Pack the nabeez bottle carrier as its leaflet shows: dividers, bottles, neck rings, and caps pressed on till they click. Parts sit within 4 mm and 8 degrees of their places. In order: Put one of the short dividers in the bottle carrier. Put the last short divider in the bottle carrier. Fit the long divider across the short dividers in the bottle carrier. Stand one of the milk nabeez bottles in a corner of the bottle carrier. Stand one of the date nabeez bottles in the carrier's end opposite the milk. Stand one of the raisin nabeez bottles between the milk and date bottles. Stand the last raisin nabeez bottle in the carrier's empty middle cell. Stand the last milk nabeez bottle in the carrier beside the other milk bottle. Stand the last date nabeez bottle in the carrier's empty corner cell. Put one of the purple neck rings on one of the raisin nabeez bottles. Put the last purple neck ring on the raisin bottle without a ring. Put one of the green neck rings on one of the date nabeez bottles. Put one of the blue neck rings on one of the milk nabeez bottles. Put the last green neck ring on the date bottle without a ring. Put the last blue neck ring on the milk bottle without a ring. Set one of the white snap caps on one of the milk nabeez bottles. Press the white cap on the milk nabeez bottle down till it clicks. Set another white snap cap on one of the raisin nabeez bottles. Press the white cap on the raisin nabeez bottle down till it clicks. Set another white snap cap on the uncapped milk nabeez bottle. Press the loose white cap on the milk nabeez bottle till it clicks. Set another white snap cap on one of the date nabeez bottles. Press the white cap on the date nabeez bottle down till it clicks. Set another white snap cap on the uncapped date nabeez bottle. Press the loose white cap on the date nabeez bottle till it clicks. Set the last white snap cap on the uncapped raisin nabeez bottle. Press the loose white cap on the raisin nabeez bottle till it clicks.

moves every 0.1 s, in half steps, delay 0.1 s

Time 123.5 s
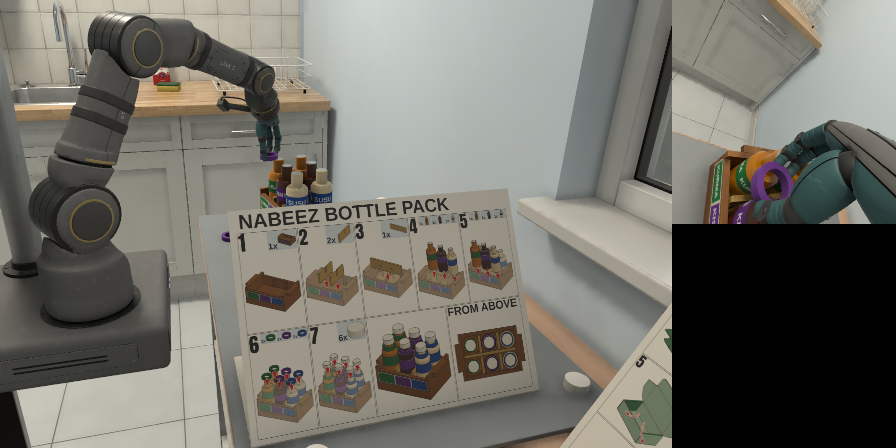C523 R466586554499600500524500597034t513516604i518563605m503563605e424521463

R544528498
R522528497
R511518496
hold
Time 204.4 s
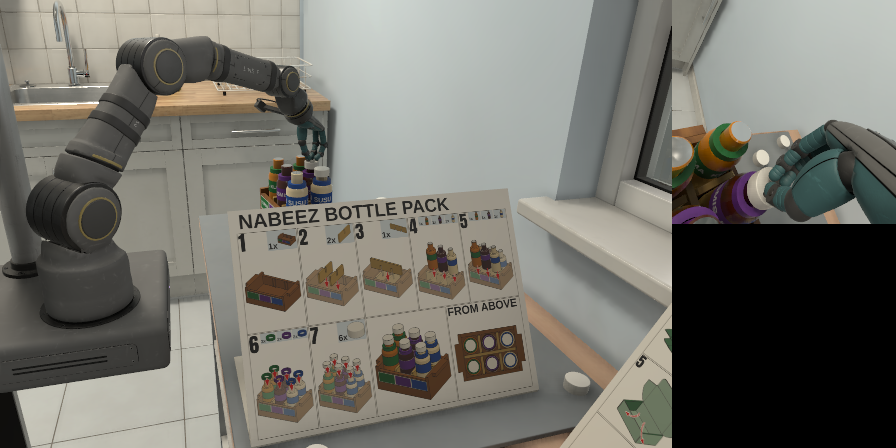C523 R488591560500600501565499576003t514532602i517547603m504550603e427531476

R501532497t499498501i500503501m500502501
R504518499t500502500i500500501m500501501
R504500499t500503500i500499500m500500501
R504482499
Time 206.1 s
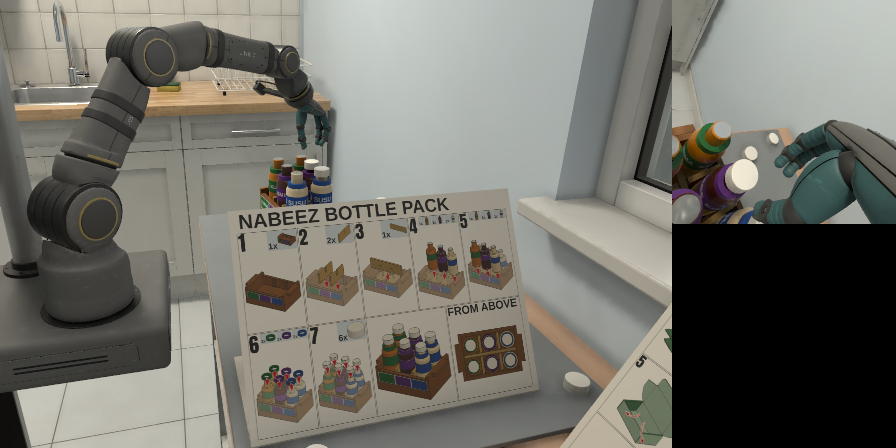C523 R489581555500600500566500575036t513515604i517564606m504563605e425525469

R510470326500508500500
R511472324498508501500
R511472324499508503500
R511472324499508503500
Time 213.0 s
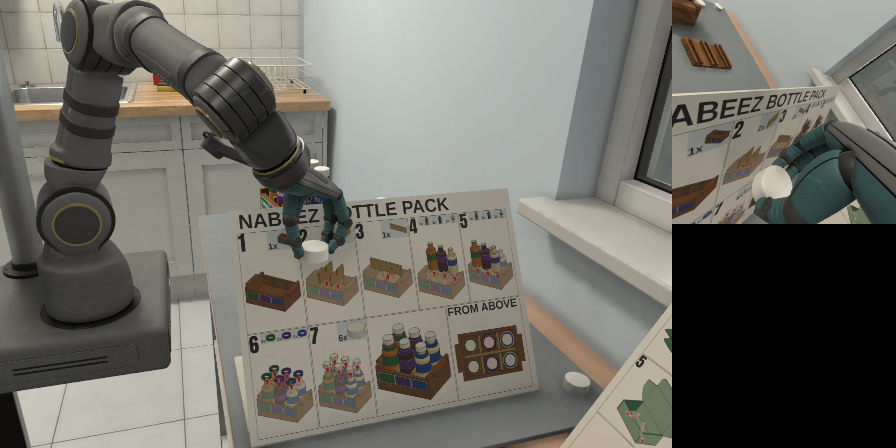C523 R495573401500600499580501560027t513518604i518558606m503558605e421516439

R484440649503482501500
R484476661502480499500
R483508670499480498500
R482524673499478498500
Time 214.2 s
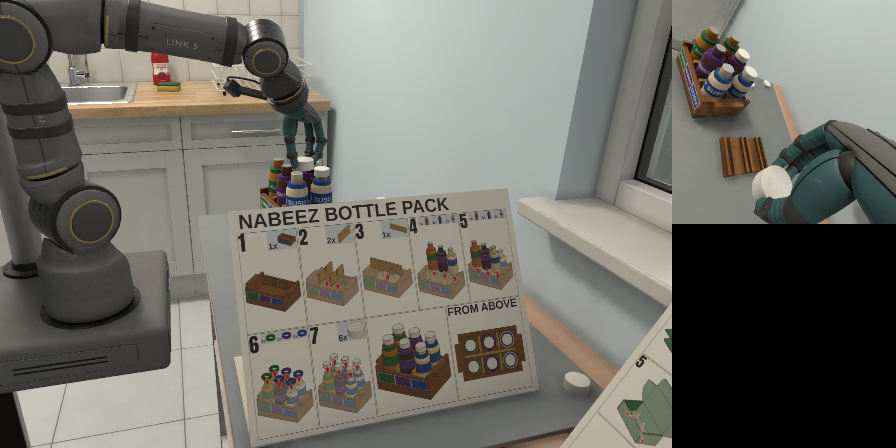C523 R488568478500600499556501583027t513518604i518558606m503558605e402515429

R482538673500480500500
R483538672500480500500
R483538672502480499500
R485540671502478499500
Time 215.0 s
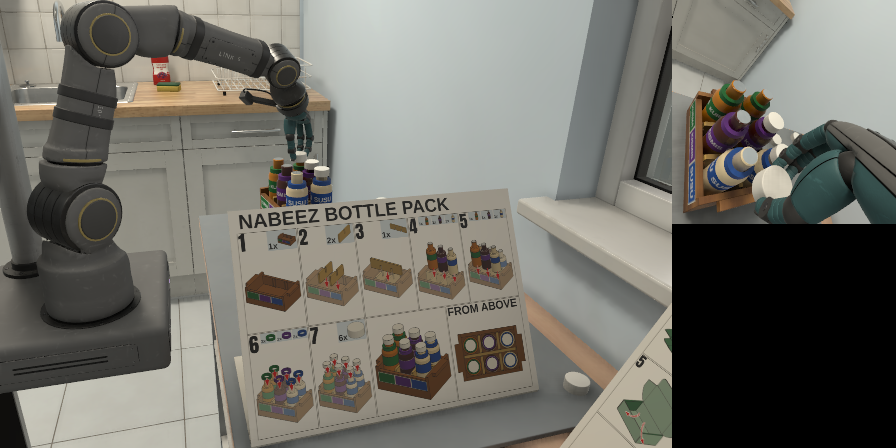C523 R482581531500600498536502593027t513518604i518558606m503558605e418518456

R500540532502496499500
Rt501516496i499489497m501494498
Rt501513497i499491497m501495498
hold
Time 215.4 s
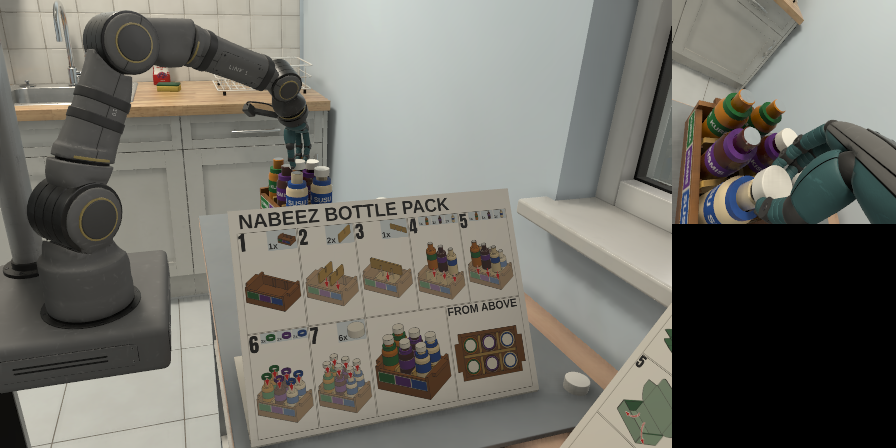C523 R481588540500600499533501595027t513518604i518558606m503558605e421521462

hold
Rt501514497i499492498
hold
hold
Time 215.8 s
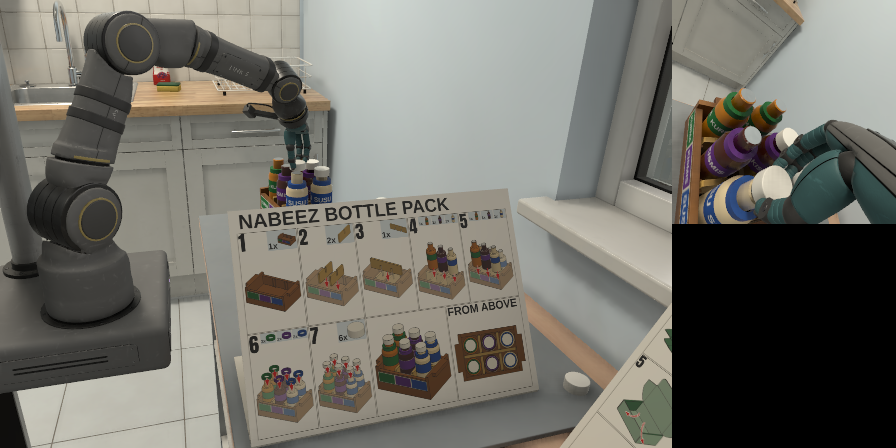C523 R482588540500600499532501595028t513517604i517558605m504558605e421521463

hold
R501498497
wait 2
R499504498499500503500
R499510498497500505500
R500518500
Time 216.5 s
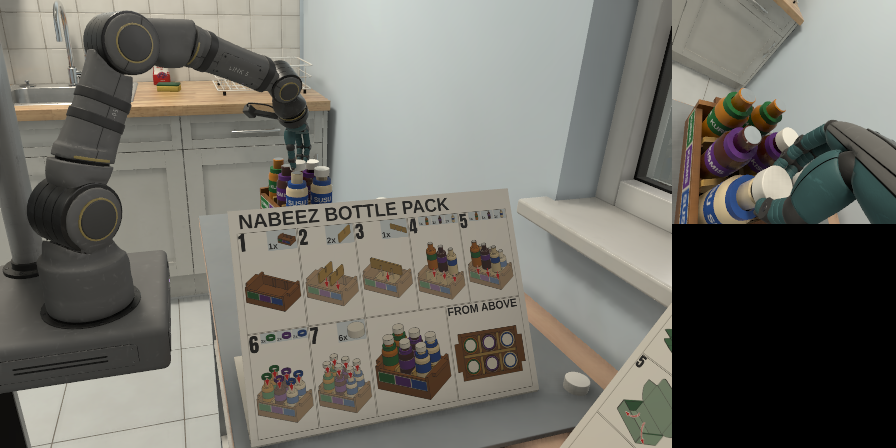C523 R482588540500600499532501595028t513518604i517558605m504558605e421521462

R500520500
R500522500
R499520498
R501518497
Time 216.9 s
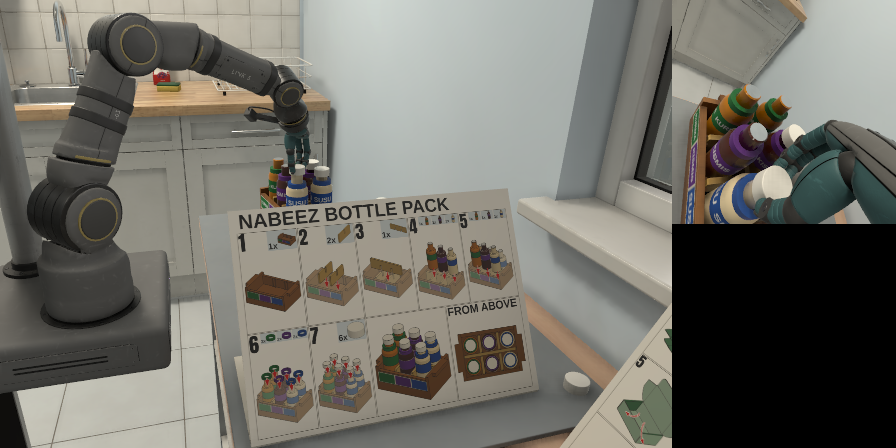C523 R481591540498600498532503595028t513518604i517558605m504558605e422521464

R501514497
hold
hold
Rt501516497i500490498
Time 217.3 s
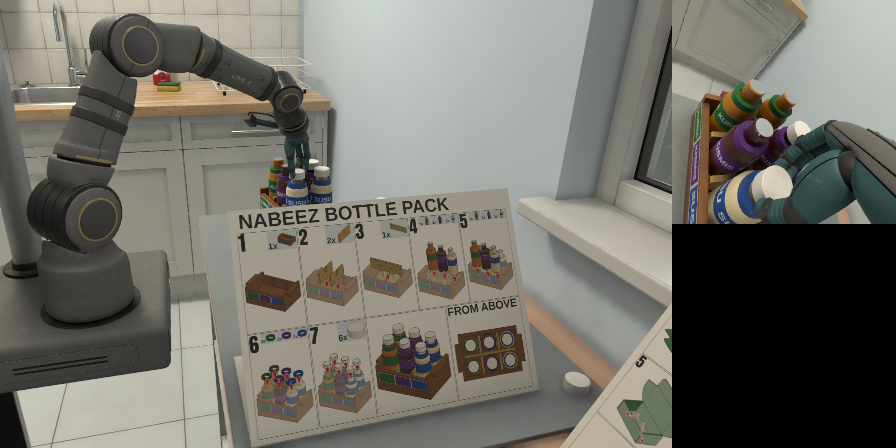C523 R481594540498600498532502595028t513518604i517558605m504558605e423522464

Rt501518496i500489498
Rt501520495i500488497m500494498
hold
Rt501510498i500494498m500497499
Rt500499500i499500500m501500500
Ri500501500m500501500
Rt500498500i500502500m500502500
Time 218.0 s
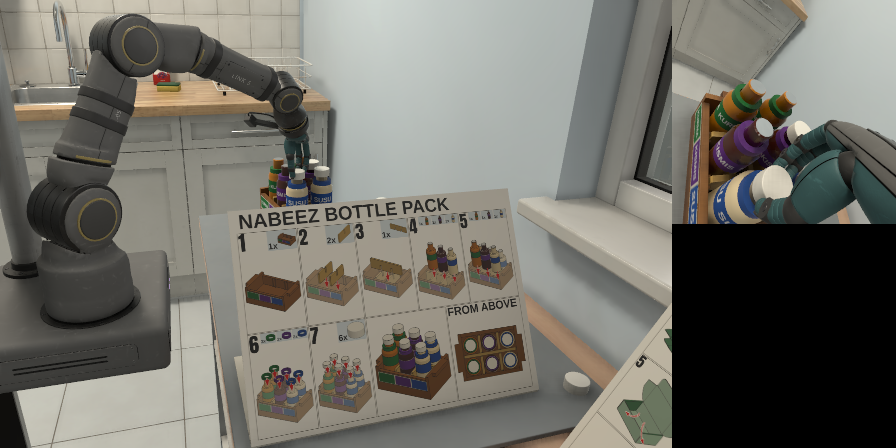C523 R481594540498600498532502595029t513517604i517559605m504559605e423522464

Rt500498500i500502500m500502500
Rt500498500i500503500m500503500
Rt500495500i500506500m500506500
Rt500497500
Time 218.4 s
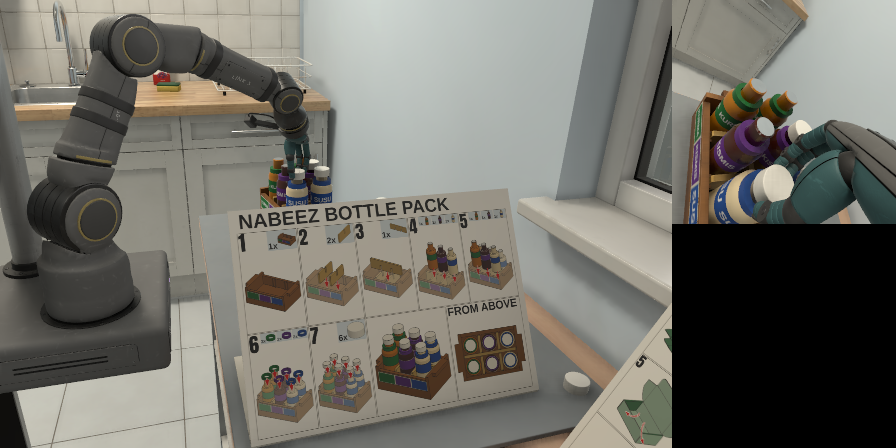C523 R481594540498600498532503595034t513515604i517561605m504561605e423522464

hold
hold
R501490497
R501474497m499500500
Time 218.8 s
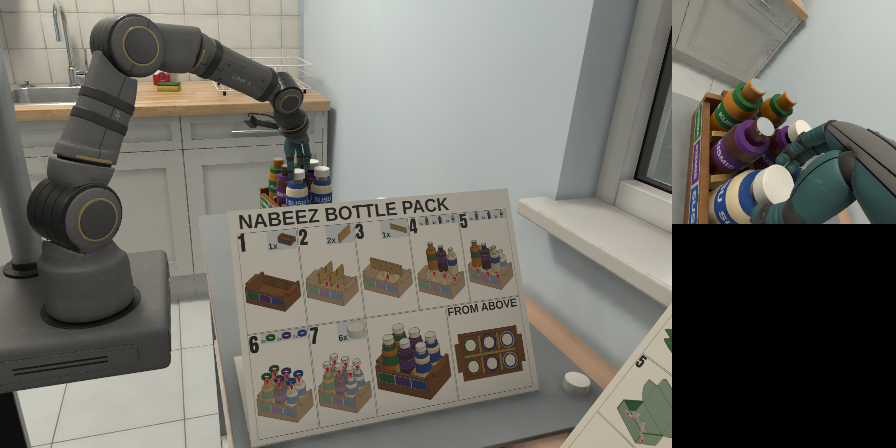C523 R481594540498600498532503595042t513512604i517566605m504566605e423522464

R501464497502500499500
R501466496503500497500
R500476494505500496500
hold
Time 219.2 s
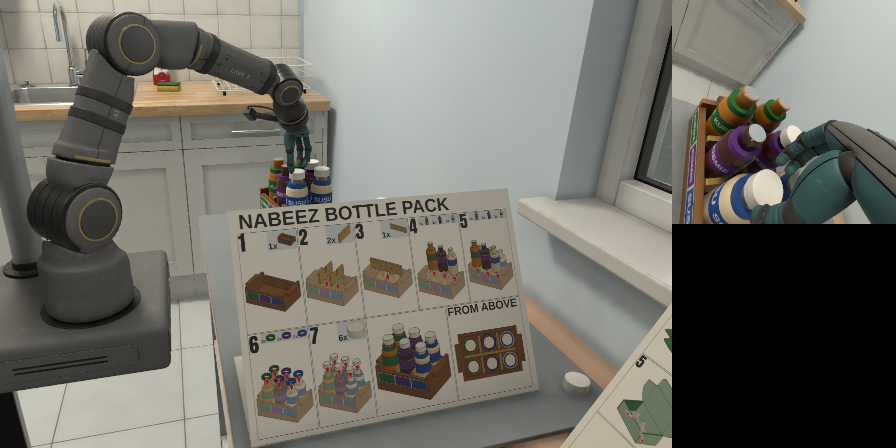C523 R481589540499600499532501595042t513512604i517566605m503566605e422521463

hold
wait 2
Rt500506500i500494500m500495500
R500502500t500512500i500489500m500489500
Rt500512500i500488500m500488500
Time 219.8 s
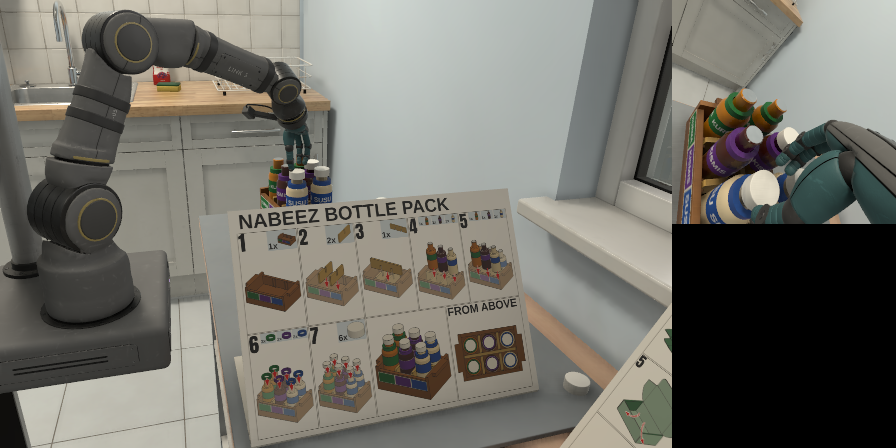C523 R481588540500600500532500595041t513512604i517566605m503566605e421520462

R500504500t500511500i500494500m500490500
R501504497t500503500i500495500m500495500
R501504497t500503500m500497500
R501504497t500501500m500499500
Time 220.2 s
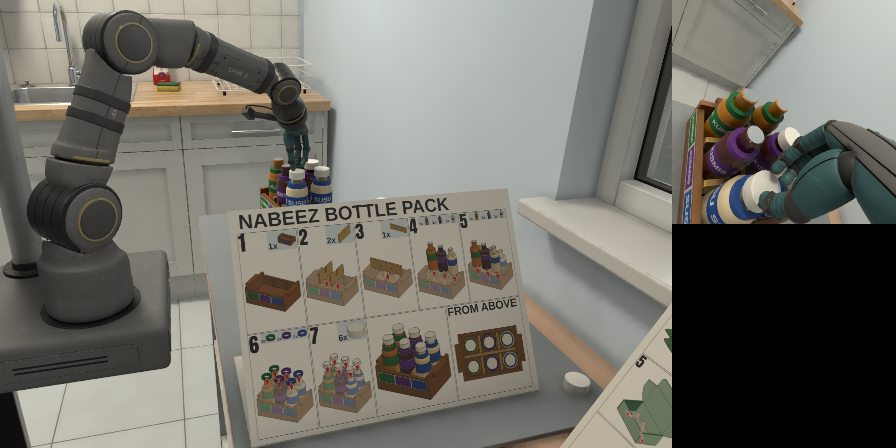C523 R481589540500600500532500595017t513525605i517555605m503553605e421520462

R501506497t501508498i500494498m500497499
R501512497t500502500i500498500m500499500
R501522497i501500500m501500500
R502530499m500501501
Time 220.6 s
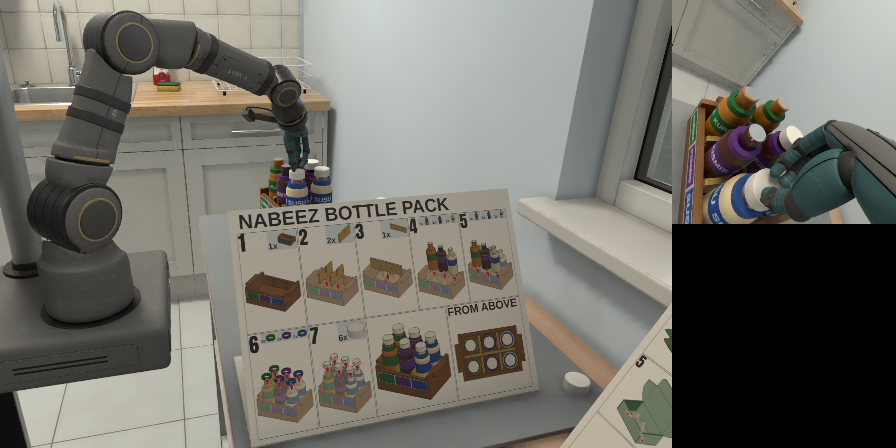C523 R481590540500600500532500595009t513529604i517550604m503551605e421520462

R501536497498500501500t499498501
R500538500t499497501i500503501
R501534497m500502501
R502520499t498496501i500504501
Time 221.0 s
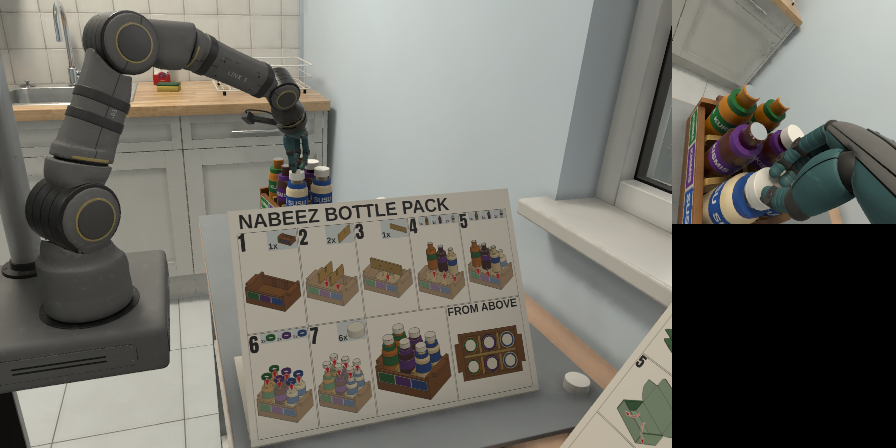C523 R481591540500600501532499595009t514529604i518550605m503551604e422521462

R502502499
R502482499m500502502e489498499
R501466497t498495501i500505502m500503502
R499464498
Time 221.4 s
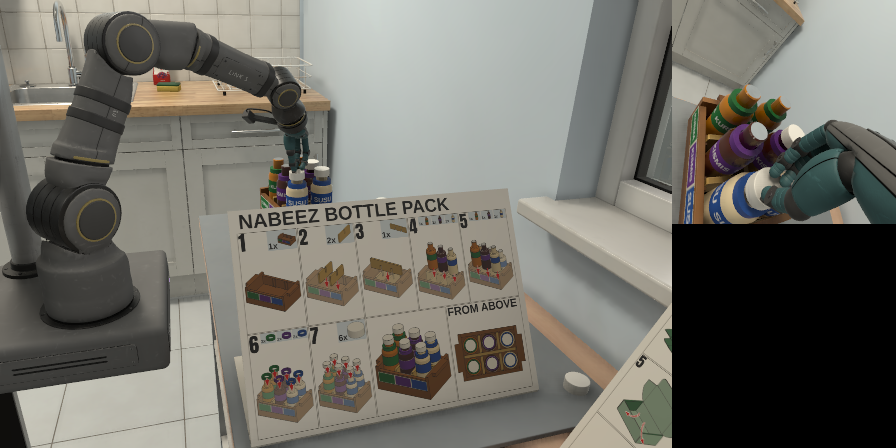C523 R481591540499600500532500595011t513528604i518551605m503551605e422521462

R499472498t500500499i500499500m500500499
Rm500499499
Rt501502500
hold
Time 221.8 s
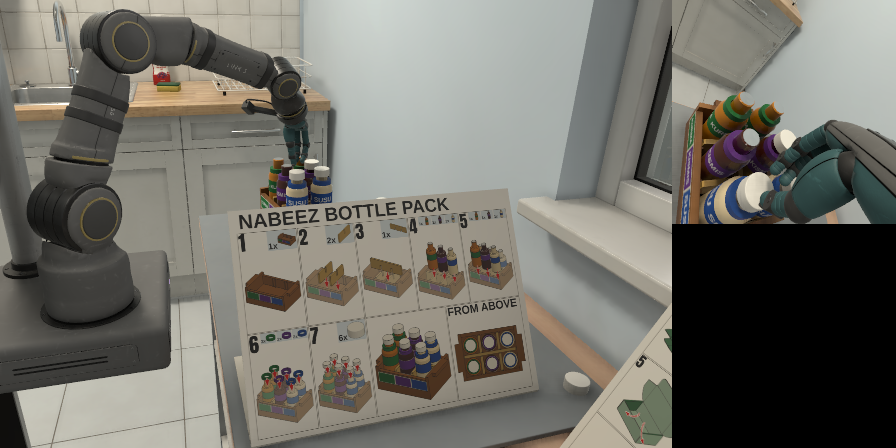C523 R481586540500600500532500595015t512525604i518553606m503553605e420520462

hold
R509482491500506500500t500494500i500506500m500506500
R519462481500512500500t500488500i500512500m500512500
R540440461500528500500t500483500i500517500m500514500
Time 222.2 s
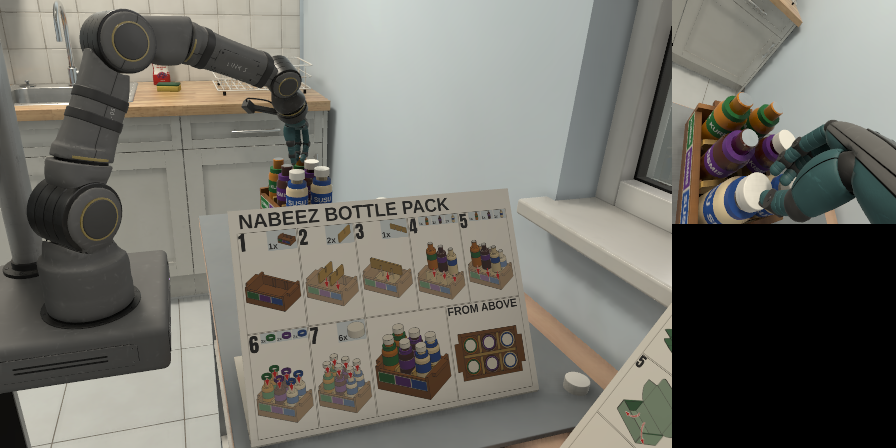C523 R481585539500600500533501594018t513524605i518555606m503555605e420520462

R557430443500540500500t500485500i500515500m500515500
R563434435500546500500
R561442437500544500500
R563448435500546500500
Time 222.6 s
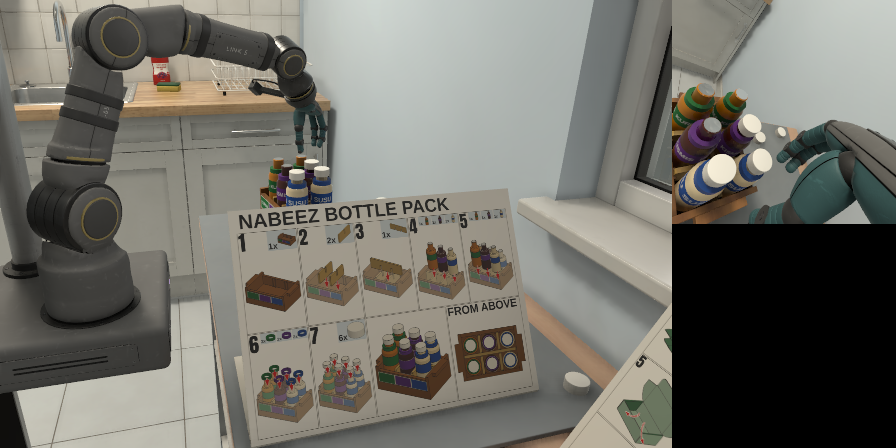C523 R489575531499600500551500586050t513508605i518571606m503571605e419519459

R565450434500548500500
R560458438499544498500
R549470450499536498500
R532484468499522498500
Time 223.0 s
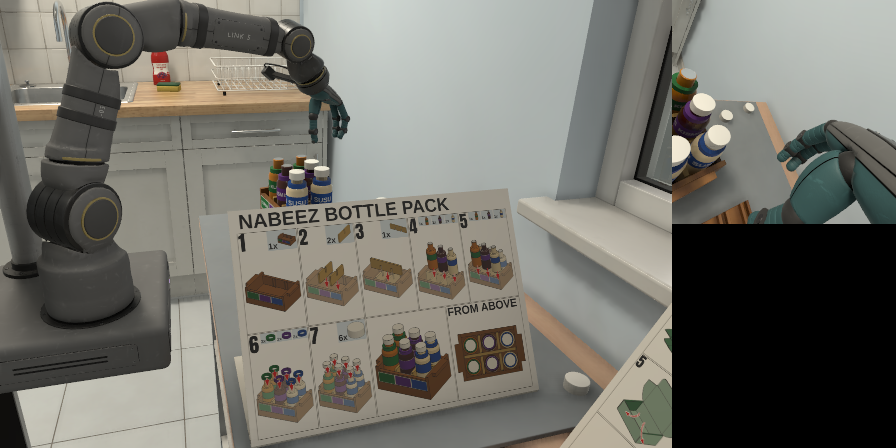C523 R499568522499600500571500571052t513507605i518572606m503572605e418518456

hold
R508498493500504500500
hold
hold
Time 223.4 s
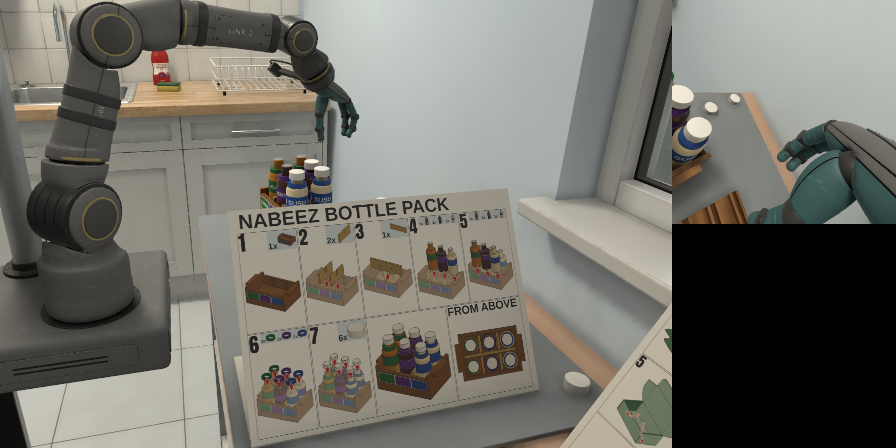C523 R501566519500600500575500566053t513507605i518572606m503572605e418518456

hold
B500497500
B500489500
B500477500
B500464499
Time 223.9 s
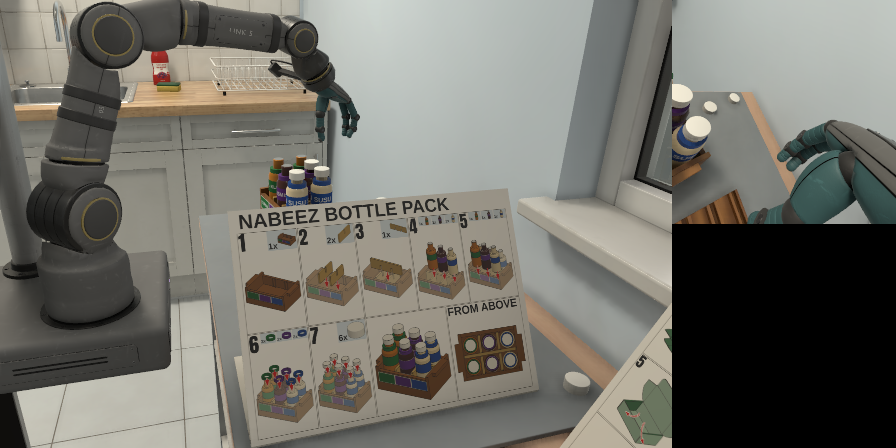C523 R502566518500600500576500566053t513507605i518572606m503572605e419518455

B500453499
B500444499
B500437499
B500432499
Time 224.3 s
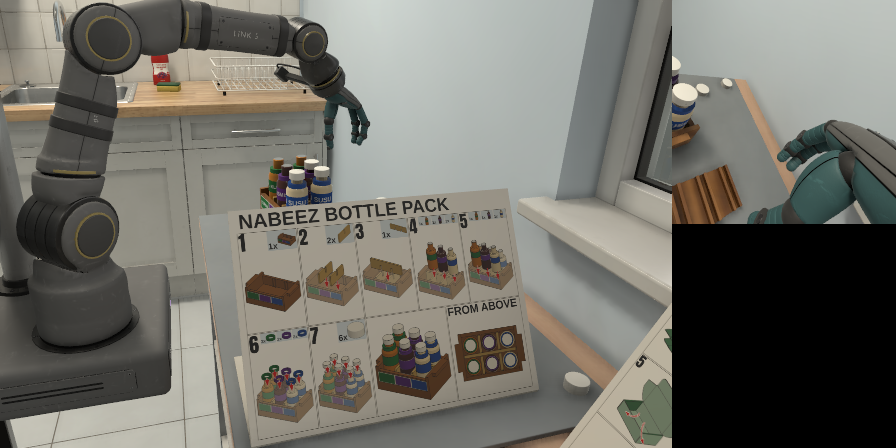C523 R507566501500600500576500565053t513507605i518572606m503572605e424518438

B500429499
B500429499
B500432499
B500438499
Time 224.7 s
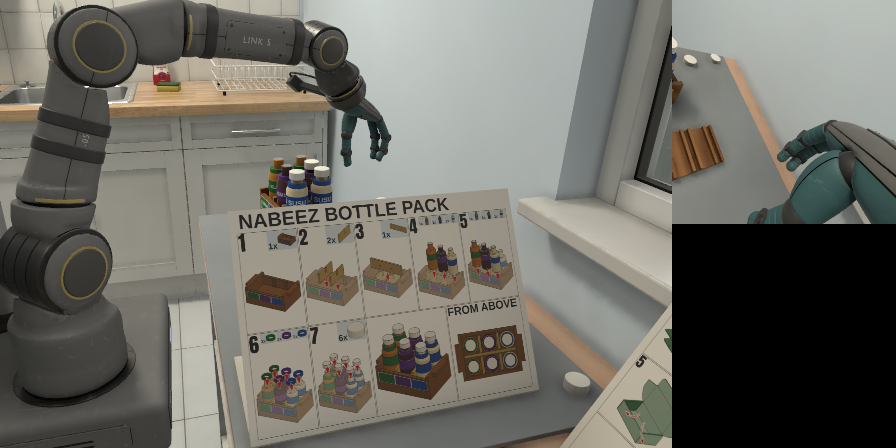C523 R515566473500600500576500565053t513507605i518572606m503572605e431518411

R500500500 B501445500
B501454500
B500465500
B500477499
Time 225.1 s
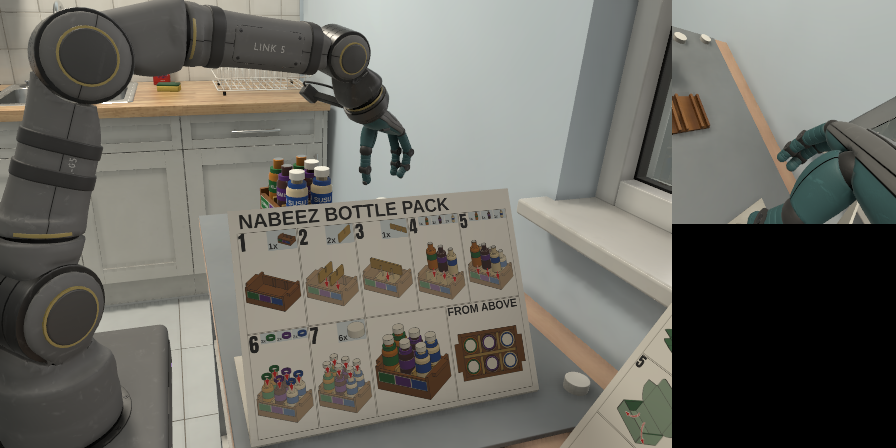C523 R520566453500600500576500565053t513507605i518572606m503572605e438518390

hold
hold
hold
hold
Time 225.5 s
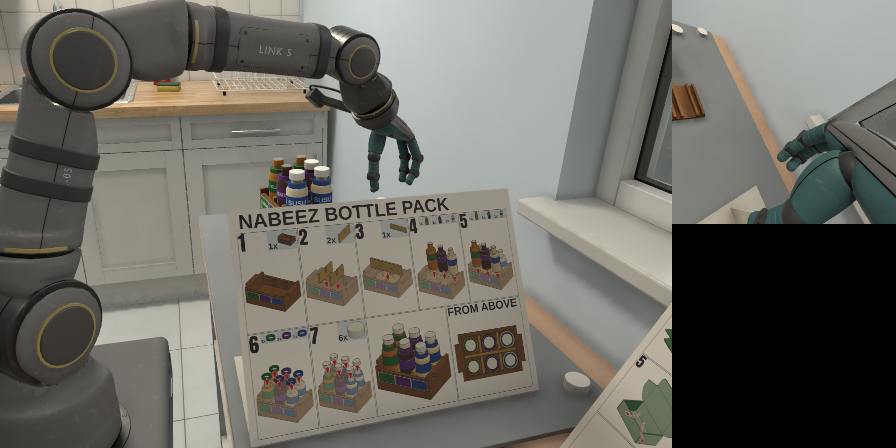C523 R523566445500600500576500565053t513507605i518572606m503572605e439518384

hold
R508478493501502502500
R522458489503506501500
R559446470508516504500
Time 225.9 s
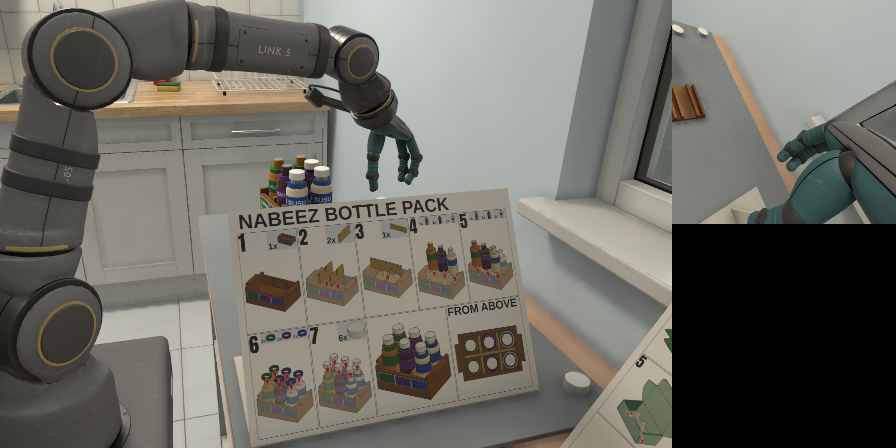C523 R523566446500600500576500565053t513507605i518572606m503572605e439518384

R597450449515526506500
R631468431520536508500
R647486422521540508500
R650514419523540507500
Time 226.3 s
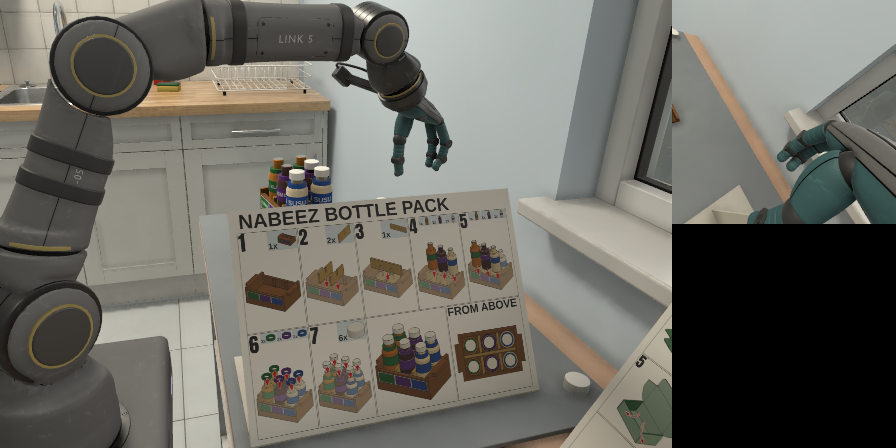C523 R534558440497600506583499556053t513507605i518572606m503572605e445520387

R647540422523540505500
R635572425522538503500
R623596434520534502500
R609618441518530503500
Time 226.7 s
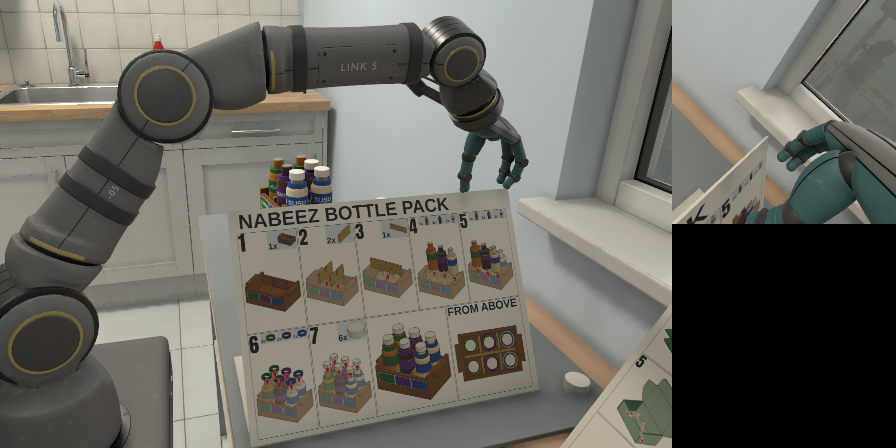C523 R557562428496598518593497537053t513507605i518572606m503572605e460529389

R600630446515528501500
R594636448515526499500
R590638449515526499500
R587640452514524497500
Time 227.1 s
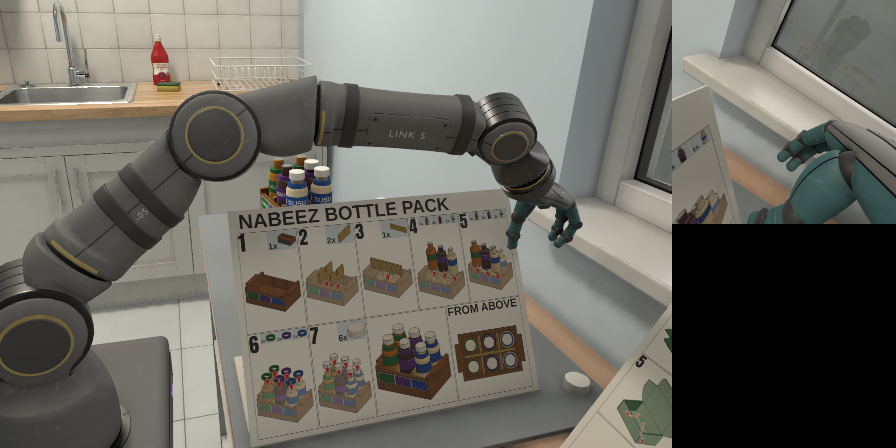C523 R574582420498596527598496521053t513507605i518572606m503572605e472538387

R580640456514522497500
R564626464512518498500
R549610471508514499500
R537602479506512498500
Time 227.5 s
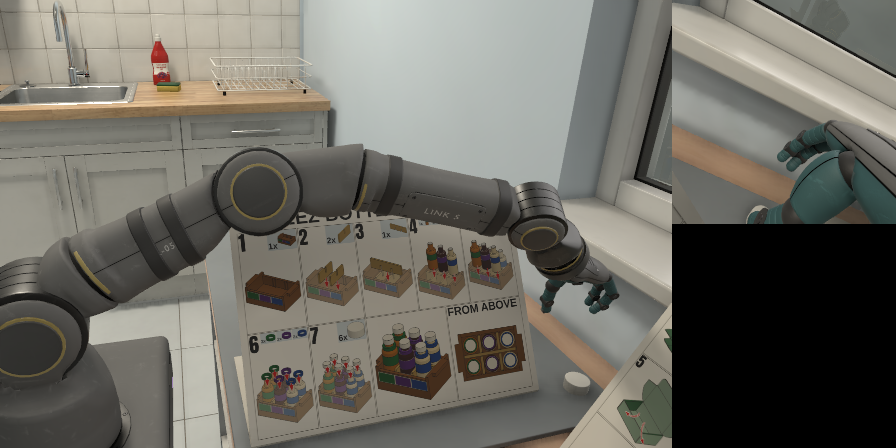C523 R586601414502594534599494510053t513507605i518572606m503572605e482552384

R532604483506510498500
R523596488
R516578491504504499500
R506550494
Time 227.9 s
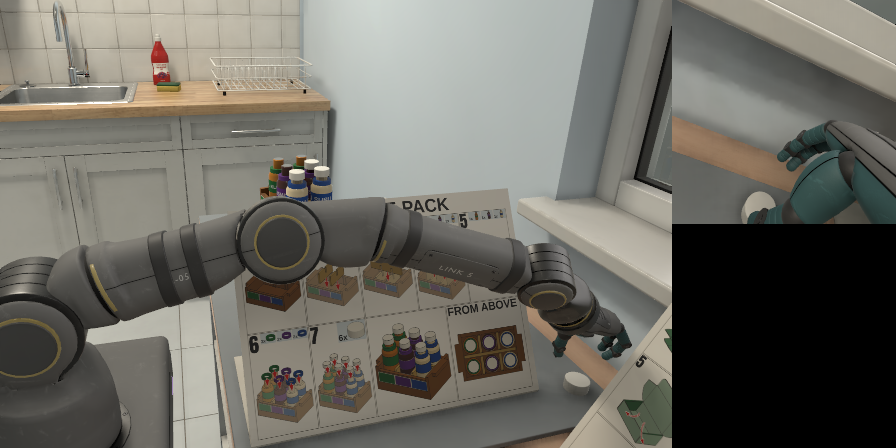C523 R592619410505593537600493503053t513507605i518572606m503572605e487564382

R503524497
hold
hold
hold
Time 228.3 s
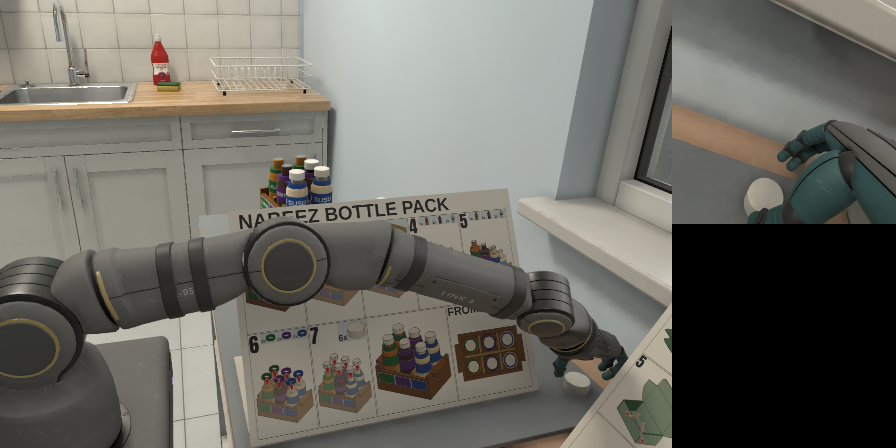C523 R593626410506592538600493502053t513507605i518572606m503572605e488569381

hold
hold
hold
R498498501
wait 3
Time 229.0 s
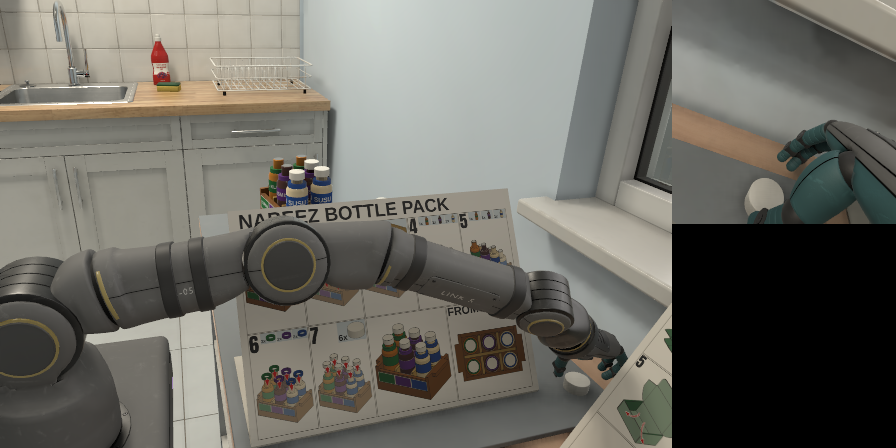C523 R593626410506592538600493502053t513507605i518572606m503572605e488568381

hold
R500512500t500504500i500496500m500495500
R498522501
R498530501t500504500m500495500
R498528501500502500500t500504500i500496500m500495500
Rt500504500i500495500m500495500
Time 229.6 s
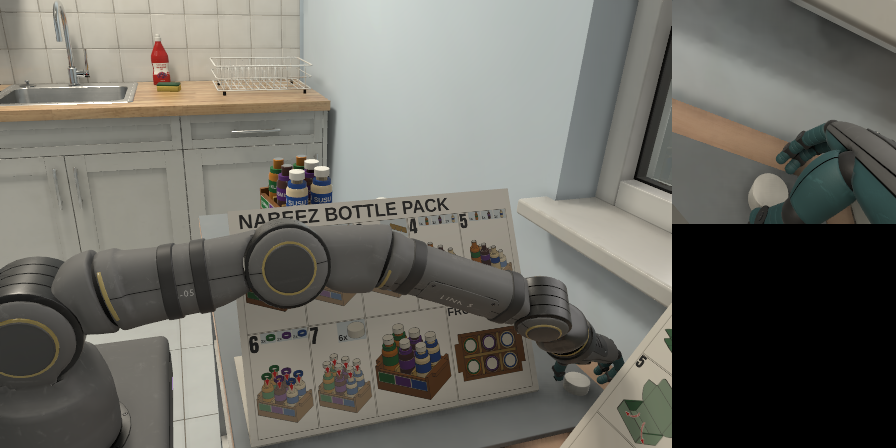C523 R593628410506592538600493502045t513510605i518569606m503568605e489569381

R500510500t500504500m500495500
Rt500504500i500494500m500495500
Rt500504500i500494500m500495500
Rt500505500i500494500m500495500
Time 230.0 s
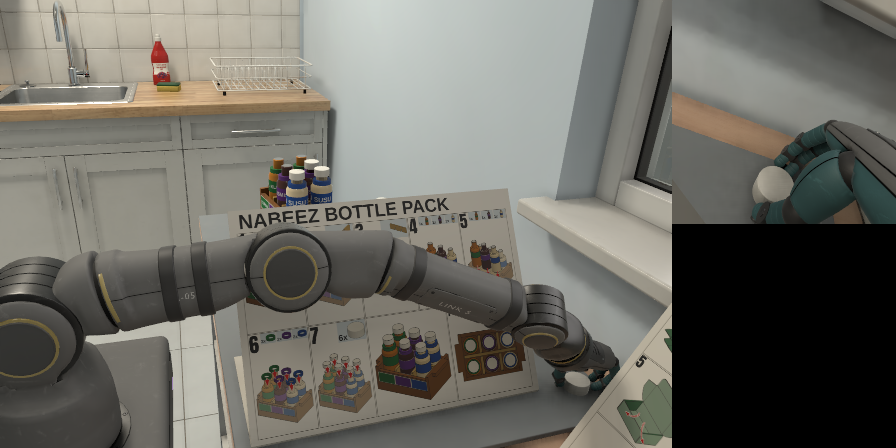C523 R593631410506592538600493501036t513514605i518564606m503562605e489571381

Rt500505500i500494500m500495500
Rt500500499i500498500m500497500
Rt500508498i500494498m500498499
Rt501516496i499490497m500496498
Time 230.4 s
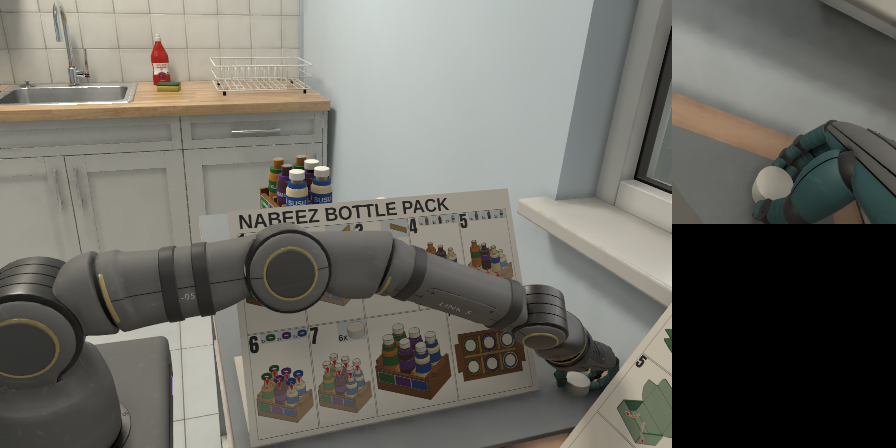C523 R593631410506592538600493501030t513515605i518559606m503558606e489571381

R497496499t502522495i499487496m500495498
R496472499500498500500
R488440502500494500500m500494498e489454512
R473398507500488500500e477416512
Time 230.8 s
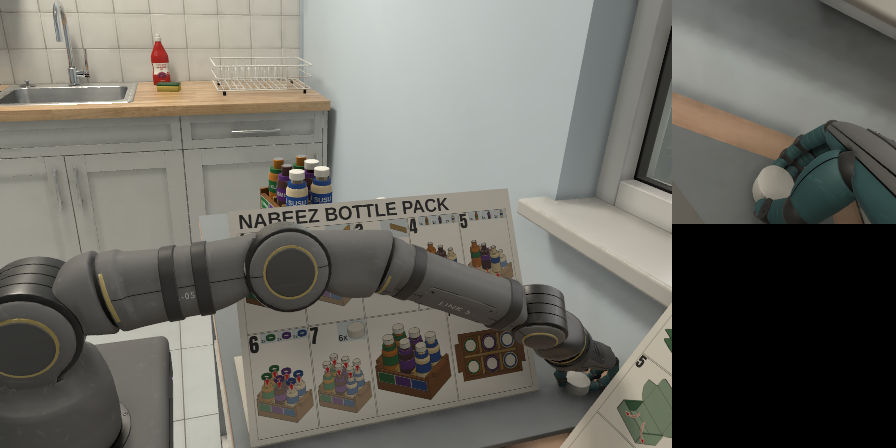C523 R593630410506592538600493501028t513517604i518558605m503558605e489570381

R455364511500482500500
R439342514500476500500
R423336517500470500500
R410340521501464502500
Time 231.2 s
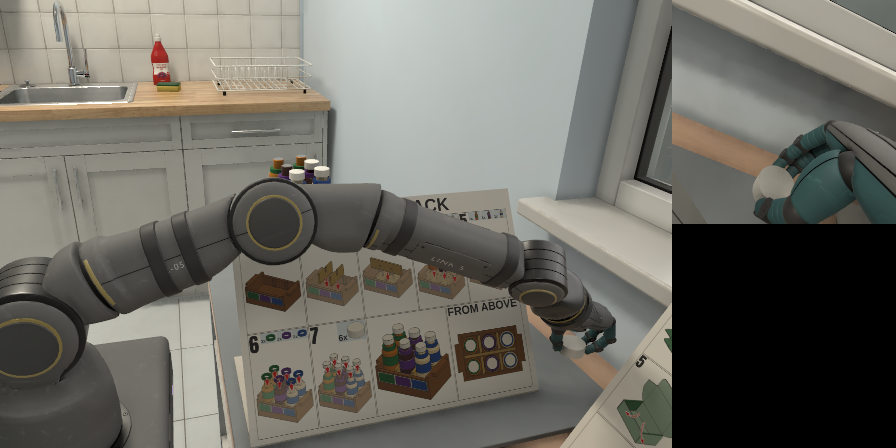C523 R588612412503592538599493509028t513517604i517558605m503558605e484555383

R399346525501458502500
R387356527499452503500
R375364531499448503500
R368372533498446501500
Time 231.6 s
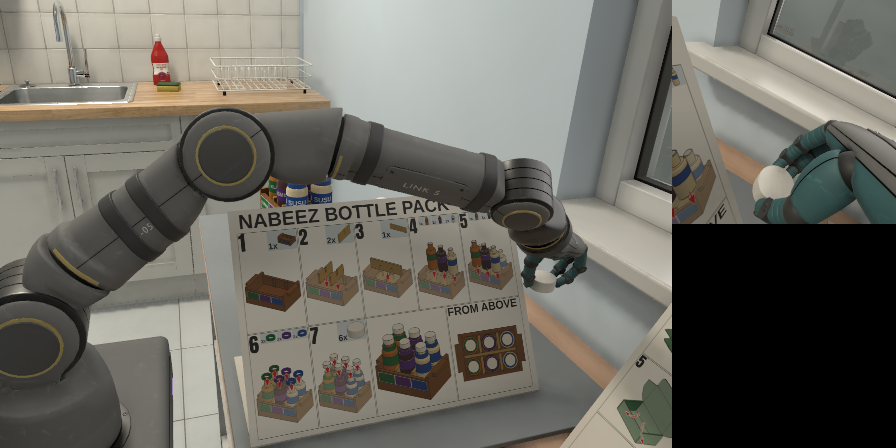C523 R573588415496592538595493529028t513517604i517558605m503558605e473537381

R364376535500444500500
R362380535501444502500
R364380535501444502500
R364384535499444503500
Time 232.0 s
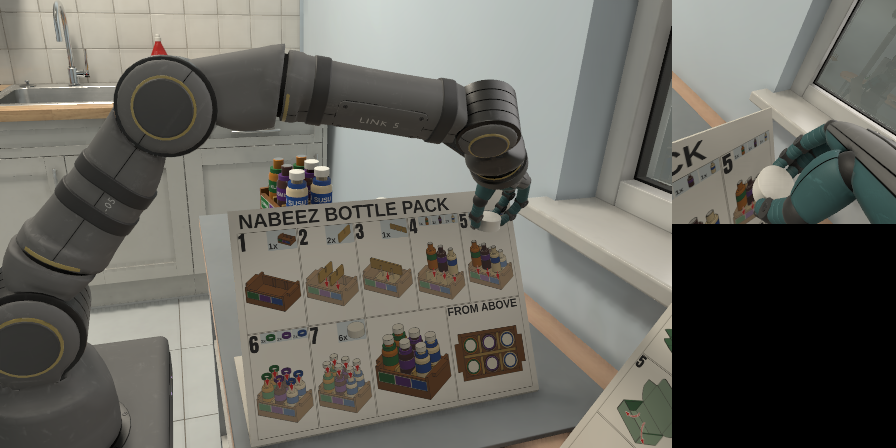C523 R552568421485593535583492555028t513517604i517558605m503558605e461526377

R370394533499446503500
R391422528499454503500
R416452520501464502500
R449478513
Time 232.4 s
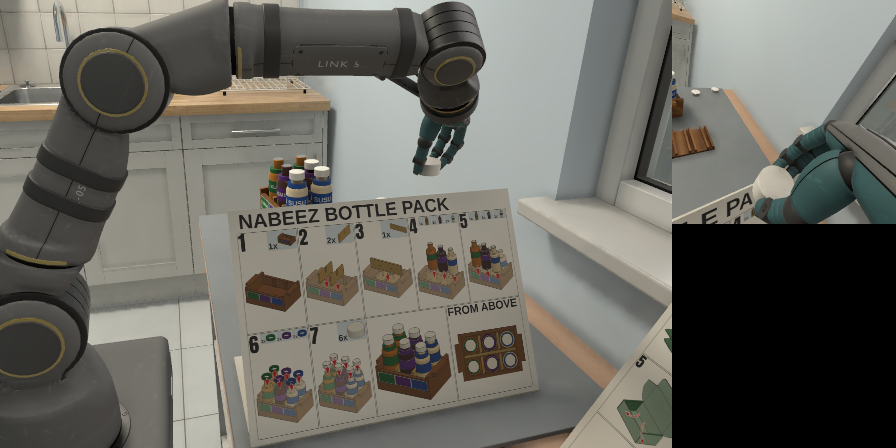C523 R531552426476593529564493576028t513517604i517558605m503558605e452520375

R475492506501488502500
hold
Rt501520495
hold
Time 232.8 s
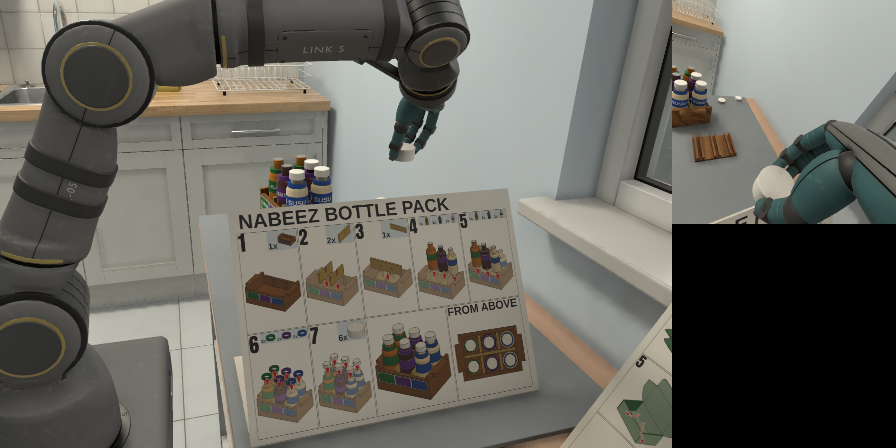C523 R524549428473592527557493582028t513517604i517558605m503558605e449519375

hold
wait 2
R503500497
hold
hold
